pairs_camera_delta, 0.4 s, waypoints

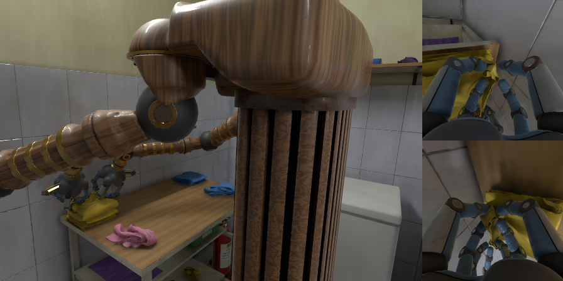R -549 267 1251, -54 76 36, -7 39 -92, 26, tips 0 -24 176, 23 0 175, 0 21 175, -22 0 175. L -651 277 1149, -36 73 58, -92 -18 -35, 42, tips 0 31 179, 30 0 178, 0 -31 179, -31 0 179. Base. Camera 592, 3 -98 -17

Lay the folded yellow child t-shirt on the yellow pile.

R: position x=-10 y=-3 z=+7 rotation rx=+1.7 ry=-0.3 rz=+1.9 grip=+8 thumb thumb_x=+0 thumb_y=-2 thumb_z=+1 index index_x=+5 index_y=+0 index_z=+2 middle middle_x=+0 middle_y=+5 middle_z=+4 ring ring_x=-5 ring_y=+0 ring_z=+3 | L: position x=-11 y=-2 z=+7 rotation rx=+1.7 ry=-0.3 rz=+2.1 grip=-1 thumb thumb_x=+0 thumb_y=+0 thumb_z=+0 index index_x=+0 index_y=+0 index_z=+0 middle middle_x=+0 middle_y=+0 middle_z=+0 ring ring_x=+0 ring_y=+0 ring_z=+0 | base forward=+0 left=+0 turn_left=+0.0
